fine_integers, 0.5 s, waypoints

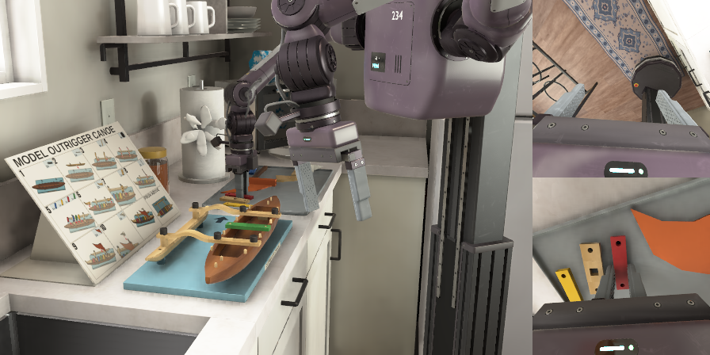R 300 -489 18, 0 0 -100, -71 -70 0, 18. L 426 348 233, -18 12 -98, 19 -97 -16, 110. Base. Camera 803 1086 487, -33 -91 -25, -94 34 0
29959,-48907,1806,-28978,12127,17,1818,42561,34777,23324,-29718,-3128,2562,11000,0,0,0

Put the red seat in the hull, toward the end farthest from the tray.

31428,-44700,9792,-29003,11992,-25,2,42539,34743,23346,-29717,-3128,2563,11000,-7,1,1
